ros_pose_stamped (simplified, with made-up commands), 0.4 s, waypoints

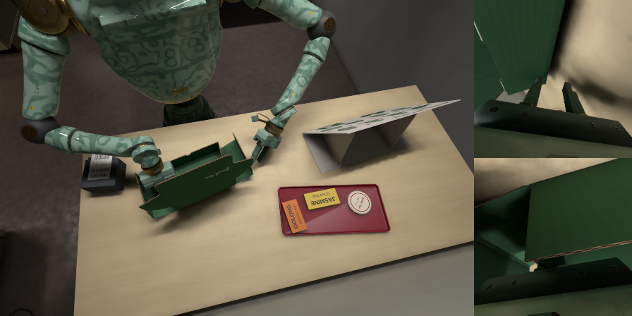R 452 -161 23, 49 4 -87, -8 100 0, 2. L 449 195 52, 44 -60 -66, -6 72 -69, 40. Base. Camera 724 -5 853, -35 15 -92, 35 94 2
right_pose: {position: {x: 0.4518, y: -0.1611, z: 0.0226}, orientation: {x: -0.040, y: 0.966, z: 0.011, w: 0.254}}
right_gripper: {position: 0.0023}
left_pose: {position: {x: 0.4494, y: 0.1950, z: 0.0517}, orientation: {x: -0.113, y: 0.905, z: -0.359, w: 0.199}}
left_gripper: {position: 0.0401}
base: {forward: 0.0000, left: 0.0000, turn_left: 0.000}

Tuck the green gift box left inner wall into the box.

right_pose: {position: {x: 0.4521, y: -0.1617, z: 0.0184}, orientation: {x: -0.038, y: 0.966, z: 0.010, w: 0.254}}
right_gripper: {position: 0.0000}
left_pose: {position: {x: 0.4527, y: 0.1530, z: 0.0751}, orientation: {x: -0.112, y: 0.907, z: -0.352, w: 0.200}}
